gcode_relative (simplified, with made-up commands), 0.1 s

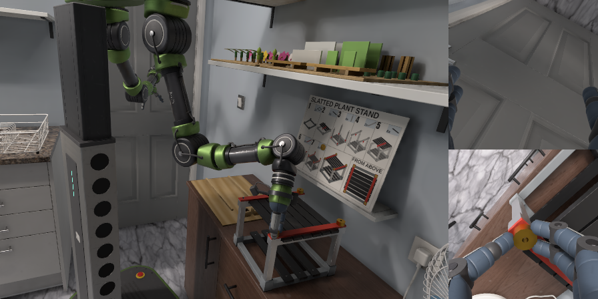R 161 -682 1009, 8 4 -100, 87 49 9, 16, tips 0 -17 144, 12 16 146, -12 16 146. L 531 685 1111, 33 34 -88, -94 6 -33, 126, tips 0 75 145, 12 -74 147, -12 -74 147. Base. Camera -440 -1066 1471, 66 68 -32, 73 -67 8

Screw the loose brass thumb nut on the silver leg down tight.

T1 G91 G1 X0.0 Y0.0 Z0.0 A0.0 B0.2 C-1.6 S2.3
T1 M100 (thumb) 0.0 -5.2 1.6
T1 M100 (index) 0.0 4.9 1.6
T1 M100 (middle) 0.0 4.4 1.5
T2 G91 G1 X0.1 Y-0.3 Z0.1
